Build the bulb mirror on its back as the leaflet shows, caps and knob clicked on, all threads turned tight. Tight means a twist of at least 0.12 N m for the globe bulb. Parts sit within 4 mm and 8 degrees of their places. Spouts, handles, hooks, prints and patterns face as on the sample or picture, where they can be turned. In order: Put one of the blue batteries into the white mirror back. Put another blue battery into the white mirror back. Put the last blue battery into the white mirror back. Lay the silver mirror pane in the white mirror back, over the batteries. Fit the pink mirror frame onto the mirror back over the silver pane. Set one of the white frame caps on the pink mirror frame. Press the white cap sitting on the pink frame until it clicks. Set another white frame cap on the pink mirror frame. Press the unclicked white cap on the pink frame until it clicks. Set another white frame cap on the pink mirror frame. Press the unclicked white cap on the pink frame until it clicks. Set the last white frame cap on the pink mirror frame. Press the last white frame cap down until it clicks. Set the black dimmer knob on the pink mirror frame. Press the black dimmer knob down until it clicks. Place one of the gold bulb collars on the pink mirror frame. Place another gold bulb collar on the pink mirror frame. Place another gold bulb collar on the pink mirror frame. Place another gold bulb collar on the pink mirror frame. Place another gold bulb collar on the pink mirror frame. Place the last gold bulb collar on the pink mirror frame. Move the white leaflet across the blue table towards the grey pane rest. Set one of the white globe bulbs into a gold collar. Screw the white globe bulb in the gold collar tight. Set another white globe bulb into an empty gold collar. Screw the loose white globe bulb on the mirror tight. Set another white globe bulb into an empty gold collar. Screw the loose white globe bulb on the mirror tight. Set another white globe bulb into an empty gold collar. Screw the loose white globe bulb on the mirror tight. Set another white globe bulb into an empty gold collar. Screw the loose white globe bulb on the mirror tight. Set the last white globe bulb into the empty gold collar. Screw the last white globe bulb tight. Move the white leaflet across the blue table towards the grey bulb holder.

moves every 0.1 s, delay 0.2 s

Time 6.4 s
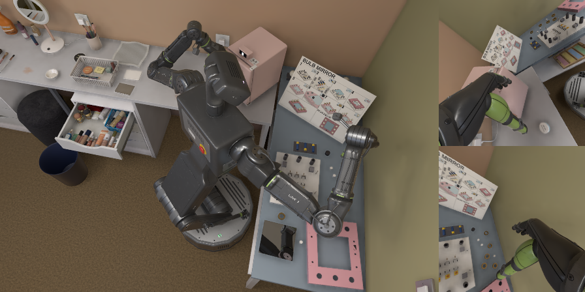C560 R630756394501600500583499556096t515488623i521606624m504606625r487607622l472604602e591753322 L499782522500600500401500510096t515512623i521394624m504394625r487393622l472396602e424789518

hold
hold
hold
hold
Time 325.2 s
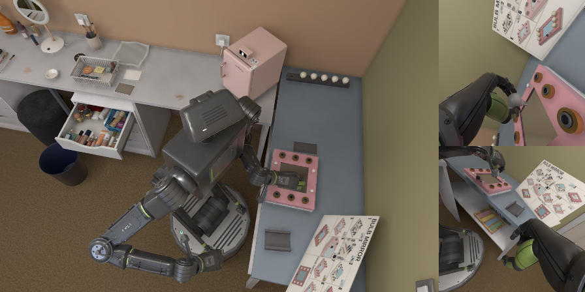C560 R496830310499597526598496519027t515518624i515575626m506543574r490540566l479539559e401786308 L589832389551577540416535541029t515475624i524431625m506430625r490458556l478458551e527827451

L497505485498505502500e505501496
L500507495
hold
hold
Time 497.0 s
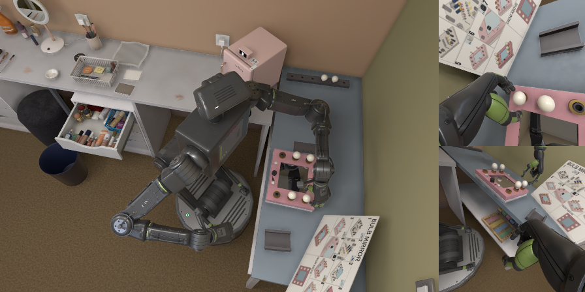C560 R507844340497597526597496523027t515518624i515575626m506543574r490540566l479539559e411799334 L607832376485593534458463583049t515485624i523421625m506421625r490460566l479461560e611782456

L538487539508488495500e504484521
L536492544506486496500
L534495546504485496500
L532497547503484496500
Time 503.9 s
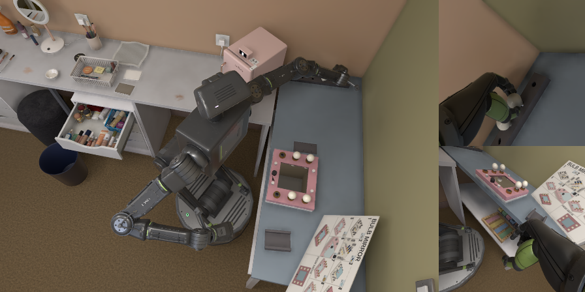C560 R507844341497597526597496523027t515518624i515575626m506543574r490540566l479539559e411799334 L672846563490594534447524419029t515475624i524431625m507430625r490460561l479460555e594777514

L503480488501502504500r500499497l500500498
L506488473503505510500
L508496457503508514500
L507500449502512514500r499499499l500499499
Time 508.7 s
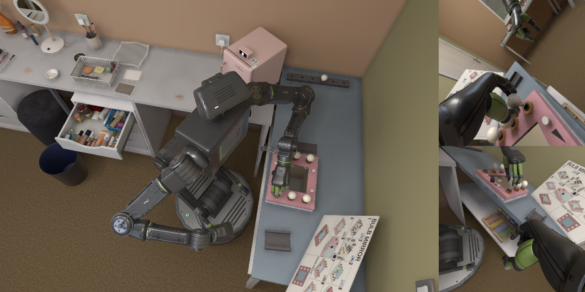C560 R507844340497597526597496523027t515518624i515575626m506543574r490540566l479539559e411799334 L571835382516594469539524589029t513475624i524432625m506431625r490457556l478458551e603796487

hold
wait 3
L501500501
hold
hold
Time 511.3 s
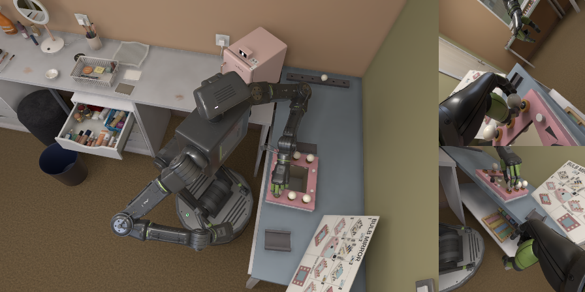C560 R507844340498597526597496523027t515518624i515575626m506543574r490540566l479539559e411799334 L571838383513591461540531586029t514475624i524432625m506431625r490457556l478458551e600796493

L503501502500516500500
L504501502501518500500t502490498i499505499m501507497e506489491
L504501501501520500500e500508492
L503501501500522500500e498516490
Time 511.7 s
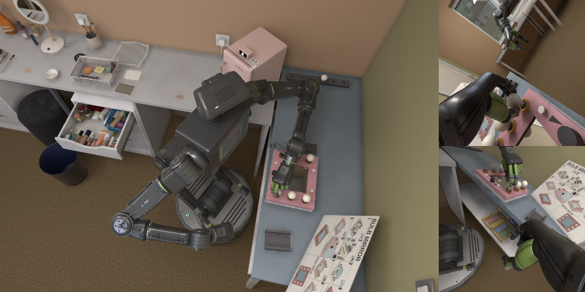C560 R507844340497597526597496523027t515518624i515575626m506543574r490540566l479539559e411799334 L571838383504591459557531576029t514475624i524432625m505430625r490457556l478458551e606784490

L503502501500524500500t500492498i499507498
L504502501501527500500
L504501501501529500500
L504501500501528500500
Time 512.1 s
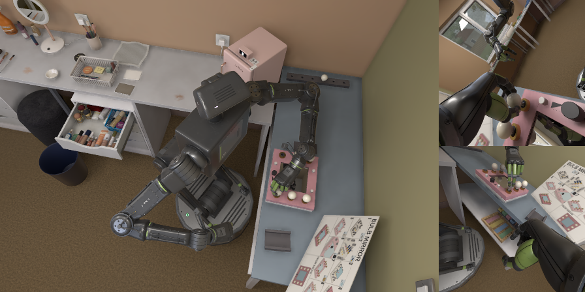C560 R506844340498597526597496523027t515518624i515575626m506543574r490540566l479539559e411799334 L572838383490591460580531551029t516474624i524431625m506430625r490457556l478458551e606788485

L504501500500522500500
L503501501500515500500
L502501502501508499500
L502501502
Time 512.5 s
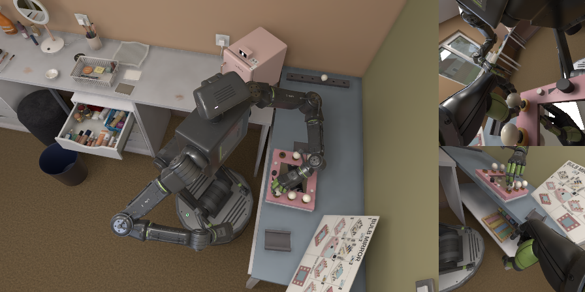C560 R506844340498597526597496523027t515518624i515575626m506543574r490540566l479539559e411799334 L572837383475591467593532517029t515474624i524431625m506430625r490457556l478458551e608792473

hold
hold
L501500501t500496500i499503500m500504499
L499499501501499499500t501500500i500500501m500501500
L498498500501498498500t500502500i500498500m500498500
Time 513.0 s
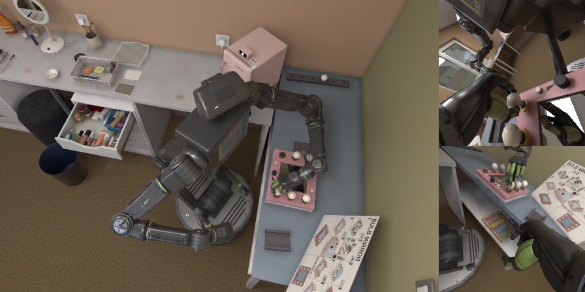C560 R506844340498597526597496523027t515518624i515575626m506543574r490540566l479539559e411799334 L572837383473591469594531511029t515474624i524431625m506430625r490457556l478458551e608792470

L497497500502497496500t500504500i500496500m500495500
L496497500504494492500t500508500i500491500m500491500r500501502l500501501e504488500
L496497499507491488500t500509500m500494500r500502506l501502505e506482497
L496497498511487484500t500506500r500501505l500501503e508475491
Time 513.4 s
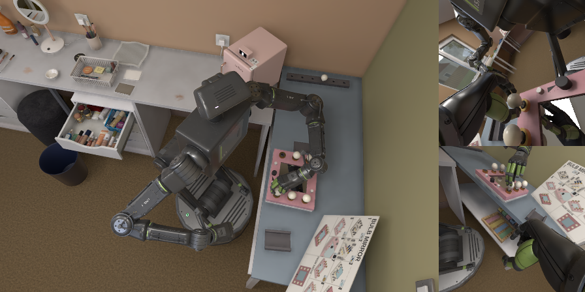C560 R507844340497597526597496523027t515518624i515575626m506543574r490540566l479539559e412799334 L572837382477593470595528514034t515478624i524429625m506427625r490457556l478458551e608791470

L495498497515484481500t500502500r500501503l501502505e508472480
L495499496519481479500r500500502l500501504
L496499495521479479500r500500502
L497499495519478482500r500500502l500500502
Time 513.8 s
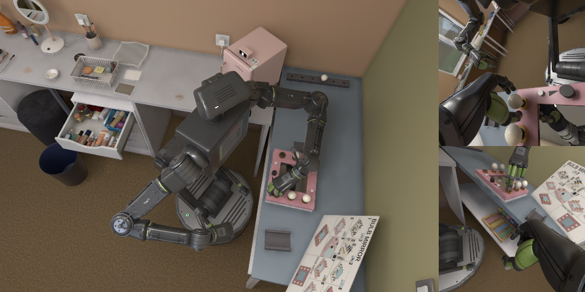C560 R507844340497597526597496523027t515518624i515575626m506543574r490540566l479539559e411799334 L571837382503599485594502534049t515485624i524422626m506421625r490459561l478460555e612781465

L499500496515477488500r500500502
L501500498509472494500r500500502l501500501
L502499499503467498500r500500502
L502499501500461500500r500500502e501498505
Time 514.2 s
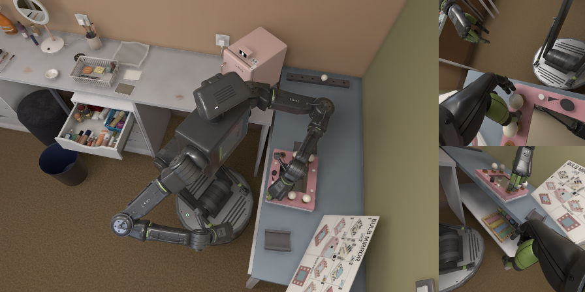C560 R507844340497597526597496523027t515518624i515575626m506543574r490540566l479539559e411799334 L570837381527594519575467557049t515485624i524421626m506421625r490459564l478461559e612772448

L503499500499455501500
L503499500499450500500
L503499500500446500500e500503501
L504499500500445500500
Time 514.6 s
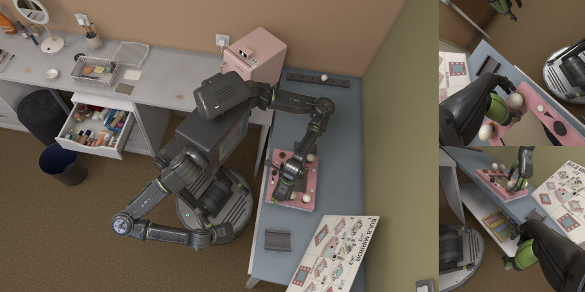C560 R507844340497597526597496524027t515518624i515575626m506543574r490540566l479539559e411798334 L571837381512593533532464588049t515485624i524421626m506421625r490459566l479461559e612771450

L504499501499447500500
L503499502499459500500e499502496
L502499502500474500500
L501499501500488500500
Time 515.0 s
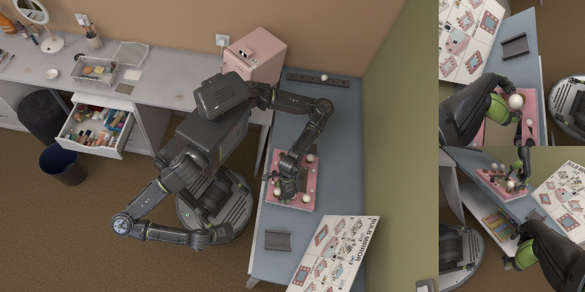C560 R507844340498597526597496523027t515518624i515575626m506543574r490540566l479539559e411799334 L572837381485593532460464584049t515485624i524421626m506421625r490459566l479461559e612773450

hold
hold
hold
hold
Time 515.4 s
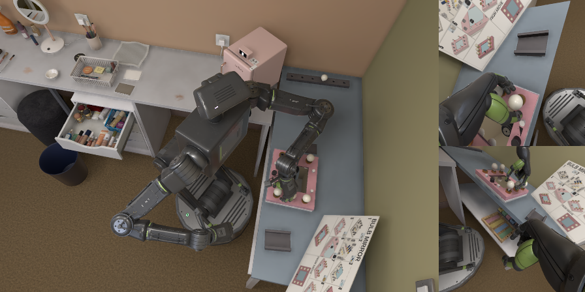C560 R507844340497597526597496523027t515518624i515575626m506543574r490540566l479539559e411799334 L572837381478593528441464572049t515485624i524421626m506421625r490459566l479461559e612773448

L500499502
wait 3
L500500501t500488500i499513500m500512500
L500500501500502500500
L499500501500504500500t500488500i500508499m500511500
L499500501500508500500t500502500i500503499m500502500
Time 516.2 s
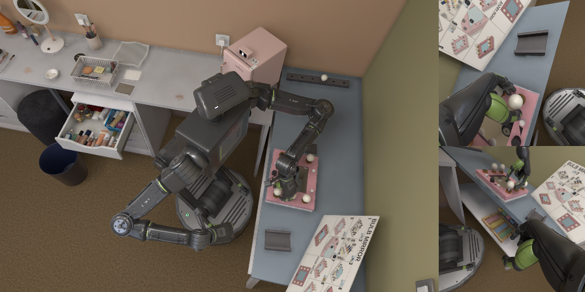C560 R507844340497597526597496523027t515518624i515575626m506543574r490540566l479539559e411799334 L572837381478593528441464573036t515479625i524428626m507428625r490459566l479461559e612773449

L499500501500516501500t500494499i500505499m500502499r500500499
L498500501500525501500t501486496i499509498m500506497r500500497l500500497
L496500501500539500500t501480495i499511498m499508497
L495500501500551500500r500500497
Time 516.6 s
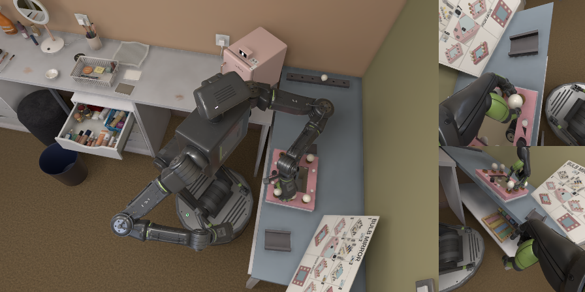C560 R507844340497597526597496523027t515518624i515575626m506543574r490540566l479539559e411799334 L571837381483593532456464582031t515477625i524432626m506432625r490459565l479461559e612773449

L495500501500556500500t501481495i498511497m500509497r500500497l501499498
L495500502500557500500t502481495i498511497l501499498
L495500504500558500500r500500497l500499498
L496500505500558500500
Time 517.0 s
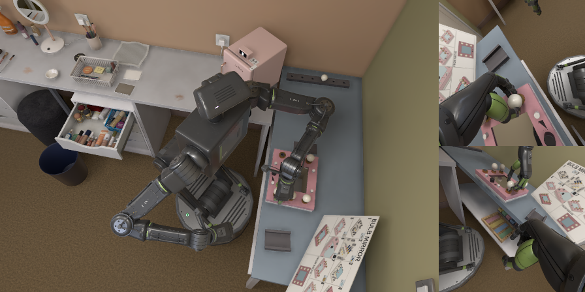C560 R507844340497597526597496523027t515518624i515575626m506543574r490540566l479539559e411799334 L570837381509593535523464590028t514476624i524433626m506432625r490459561l479460556e612771450

L497500505500557500500t503481495r500499497l500500498e498498490
L498500506500557500500e497499488
L499500507500558500500r500499498l500499498e496499486
L500500507501557500500
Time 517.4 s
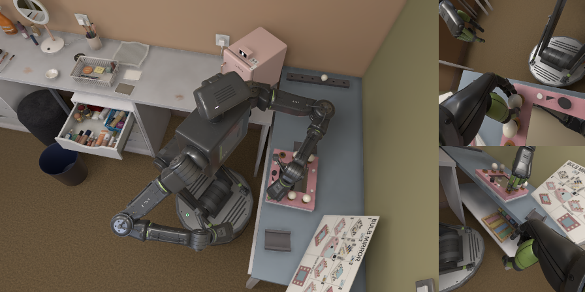C560 R507844340497597526597496523027t515518624i515575626m506543574r490540566l479539559e411799334 L570837381532593516584464541029t515477624i524433626m506433625r490459558l479459553e611771446

L501500507501557500500r499499498l500499498
L502500506500557500500
L503500506500557500500
L504500505500558500500e496493488
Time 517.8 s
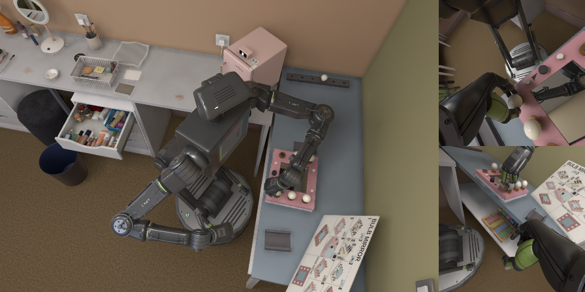C560 R507844340497596526597496523027t515518624i515575626m506543574r490540566l479539559e411799334 L569837382533593486586464464029t515477624i524434626m506433625r490458556l478458551e610771440

L505499504501557500500
L506499503501558500500
L506499502500557500500
L505499501500554500500e500490498
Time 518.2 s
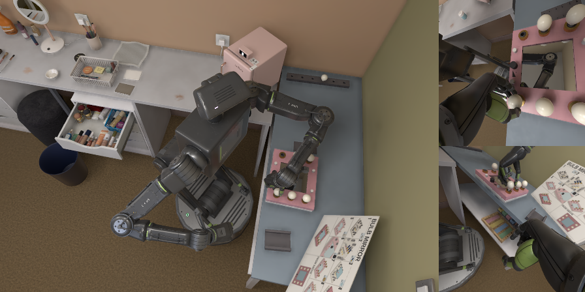C560 R507844340497597526597496523027t515518624i515575626m506543574r490540566l479539559e411799334 L570837383511593466528464411029t515477624i524434626m506433625r490458556l478458551e608769436

L504499500500540500500
L502499500501525500500
L501499501500512499500
L501499501500504499500
